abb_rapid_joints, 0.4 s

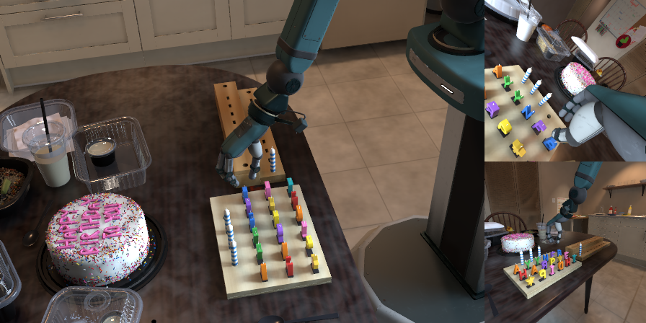R joints -3 41 115 -12 2, 600 48 114, -1 2 -100, 100 4 -1, 25, tips 15 27 125, 21 67 126, 4 67 125. Torso joints 664. Base. Camera 909 1052 1016, -23 -74 -63, -94 34 -6
MoveAbsJ [-3.4,40.5,114.9,-11.8,1.5], vmax, fine, tool0;
g_MoveTo 24.9;
Set_thumb [14.9,26.7,124.8];
Set_index [21.0,66.5,125.9];
Set_middle [3.9,66.6,125.3];
Set_torso [663.5];
Set_base [0.0,0.0,0.0];

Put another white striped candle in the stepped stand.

MoveAbsJ [-8.2,46.8,101.7,-5.5,-0.1], vmax, fine, tool0;
g_MoveTo 24.6;
Set_thumb [14.8,26.8,124.8];
Set_index [20.7,67.2,126.0];
Set_middle [4.0,67.1,125.3];
